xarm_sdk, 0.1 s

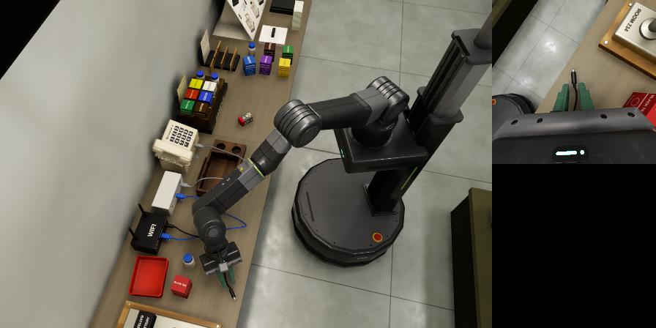R 643 499 50, -15 45 -88, 95 30 -1, 18. Base. Camera 627 832 1253, -6 -52 -85, -99 11 0
arm.set_servo_cartesian([643.0, 498.7, 50.3, -179.5, -28.2, 107.4])
arm.set_gripper_position(136)
base.move(0.0, 0.0, 0.0)

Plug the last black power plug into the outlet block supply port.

arm.set_servo_cartesian([638.5, 513.5, 37.9, -179.4, -28.2, 107.6])
base.move(0.2, 0.0, 0.0)
